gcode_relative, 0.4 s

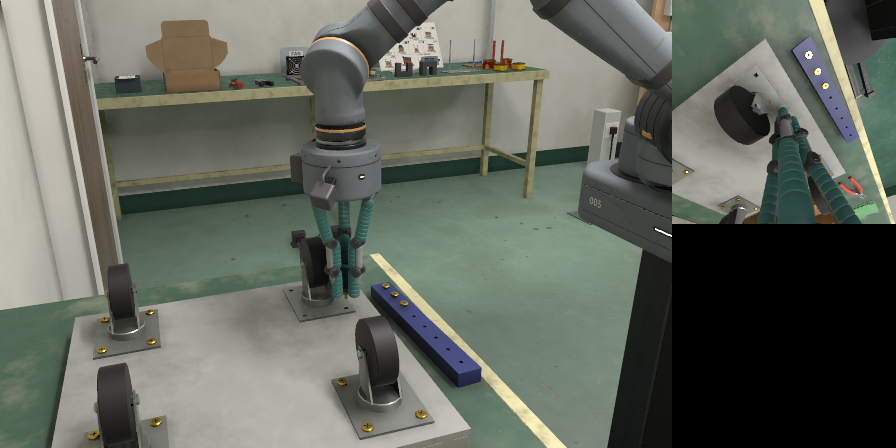R 541 -41 847, -1 0 -100, -98 -19 1, 11. Base. Camera 754 651 1215, -26 -90 -36, -96 29 -2

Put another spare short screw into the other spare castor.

G91 G1 X1.4 Y-0.7 Z-2.1 A0.1 B-0.1 C0.6 S0.4
